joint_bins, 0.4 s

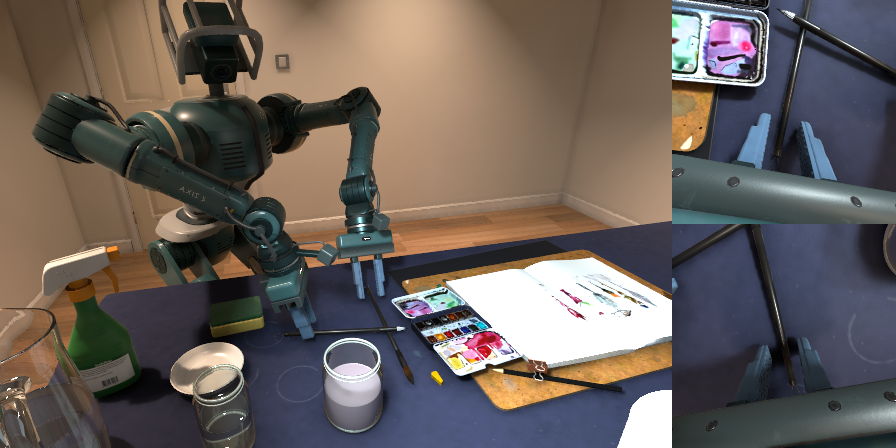R joints -59 134 36 97 111 -44 2, 517 -281 777, 21 15 -97, 53 -85 -2, 30. L joints 103 -5 -126 72 100 -34 32, 553 -120 765, 35 -35 -87, -71 -70 0, 31. Torso joints 249. Camera 884 -707 1207, -53 75 -40, 83 56 -4

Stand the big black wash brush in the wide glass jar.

128 128 128 128 128 128 128 70 128 128 128 128 128 129 128 0 128
